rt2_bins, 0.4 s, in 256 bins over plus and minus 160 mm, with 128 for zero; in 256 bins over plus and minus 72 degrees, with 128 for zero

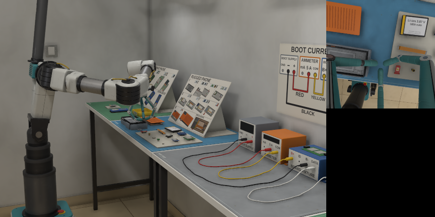R 520 -170 38, 16 0 -99, -37 -93 -6, 16, tips 0 -15 168, 12 7 167, -12 7 167. Base. Camera -233 -2102 518, 40 90 -19, 91 -41 0

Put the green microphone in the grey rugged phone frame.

0 118 31 128 127 136 140 232 128 128 128 128 128 128 128 128 128 128 128 128
